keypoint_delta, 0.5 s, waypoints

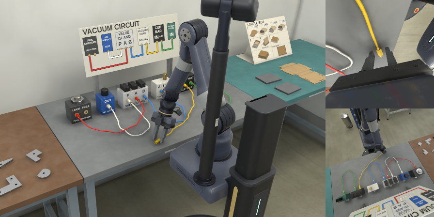R 16 985 1356, -22 93 -28, 79 0 -61, 34. Base. Camera 1867, 2 52 86, 100 -4 0

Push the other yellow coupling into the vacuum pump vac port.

R500506500496500504503500498 B500500500
